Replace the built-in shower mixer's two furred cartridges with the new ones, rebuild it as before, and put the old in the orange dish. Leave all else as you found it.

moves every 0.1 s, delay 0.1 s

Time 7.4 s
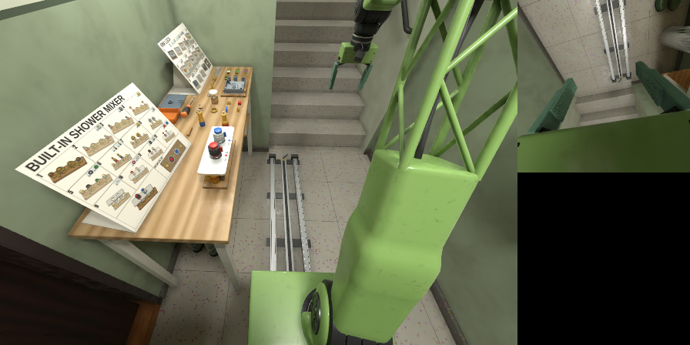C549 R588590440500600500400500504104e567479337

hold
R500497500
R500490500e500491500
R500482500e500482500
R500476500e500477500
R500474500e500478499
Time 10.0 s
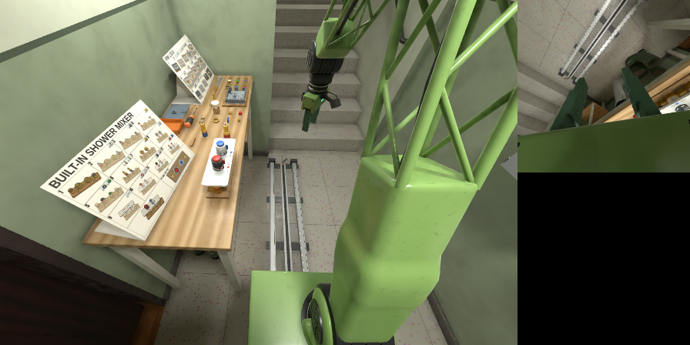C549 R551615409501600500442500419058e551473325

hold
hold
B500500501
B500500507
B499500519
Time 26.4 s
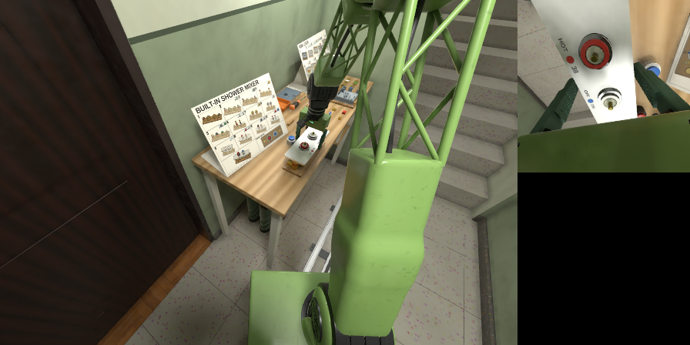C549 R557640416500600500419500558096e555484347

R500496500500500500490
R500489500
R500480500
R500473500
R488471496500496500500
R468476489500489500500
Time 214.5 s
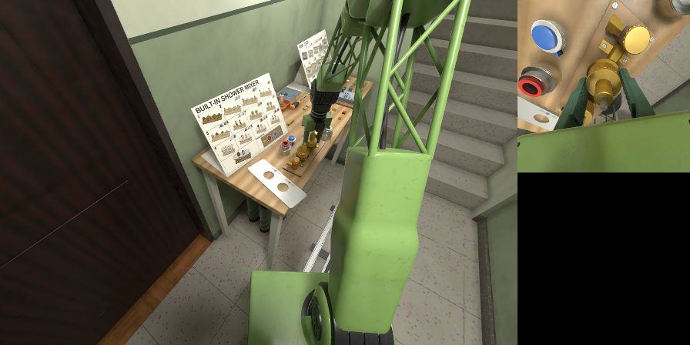C549 R563649425500600500598500521061e559491358

hold
R500498500500498500500
R500488500500484500500
R500474500500468500500
R500459499500461500500
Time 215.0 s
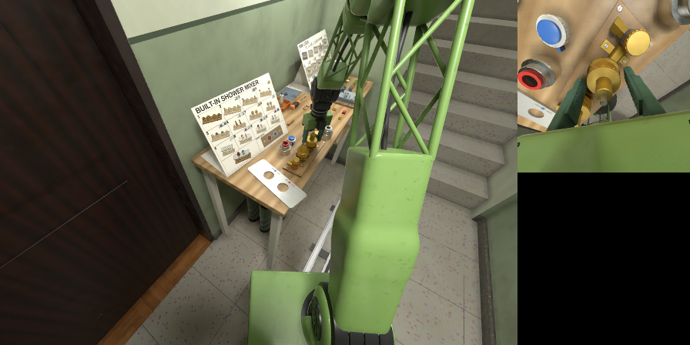C549 R563643425500600500590500543064e558488354

R500453500500460500500
R496464500500460500500
R491482499500460500500
R485495499499459500500
R483499498500459500500
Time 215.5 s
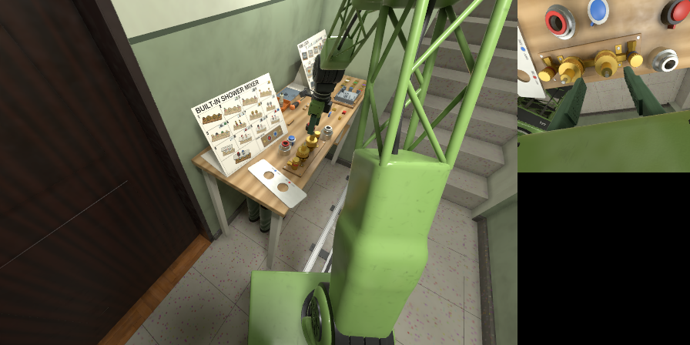C549 R561628425500600500544500590064e557482344

R481502499500460500500
R481504499500460500500
R481506499500460500500
R481506498500460500500
R481507498500460500500
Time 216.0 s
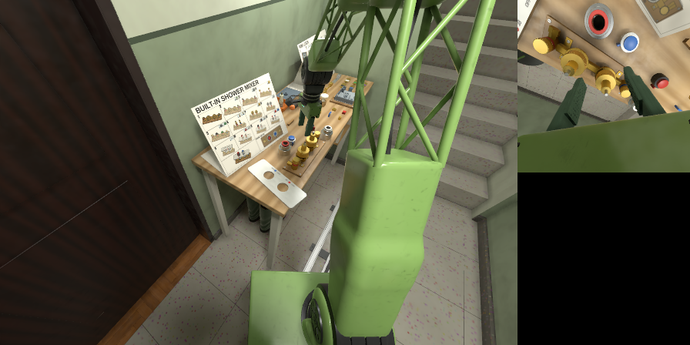C549 R550630424500600500464500593064e550482345

R482508498500460500500
R482508498500460500500
R483508498500460500500
R485508499499460500500
R486509499499460500500
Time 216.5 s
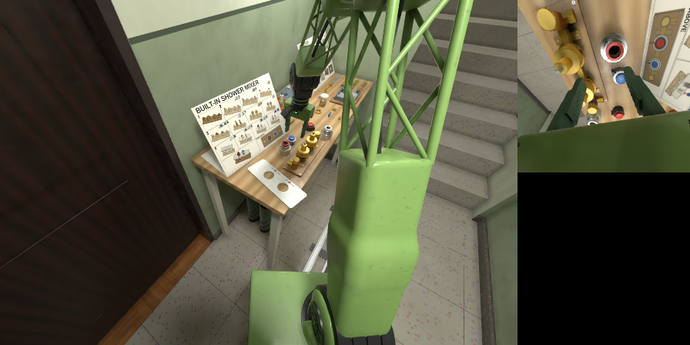C549 R541635423500600500410500544064e545484347

R487509499500460501500
R489508499500459501500
R491508499500459500500
R492508499500460500500
R494507499500460500500
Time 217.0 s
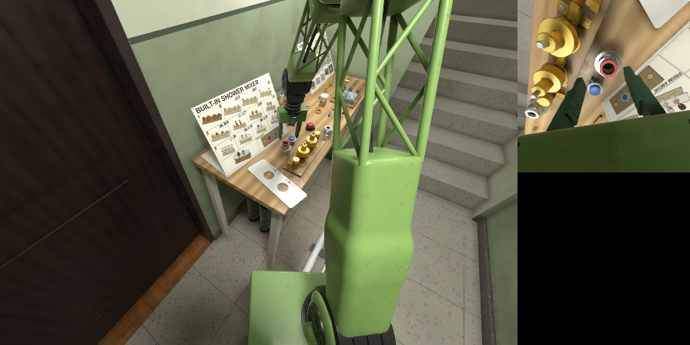C549 R535639422500600500404500471064e542486350

R496507500500460500500
R497507500500460500500
R498505500500463500500
R499503500500476500500
hold
